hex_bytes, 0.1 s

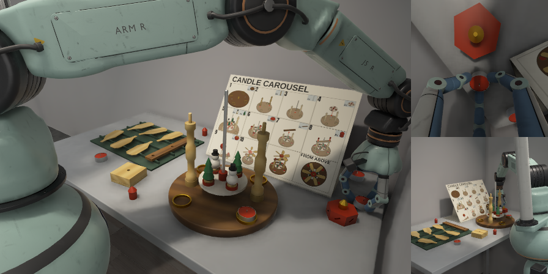R 379 379 503, 0 100 0, 7 0 100, 33, tips 0 -25 146, 21 12 146, -22 12 146. Base. Camera 399, 0 40 92, 100 -1 0

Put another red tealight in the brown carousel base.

80D7FE7A0800800800E0A800800800800800800800800800800800800
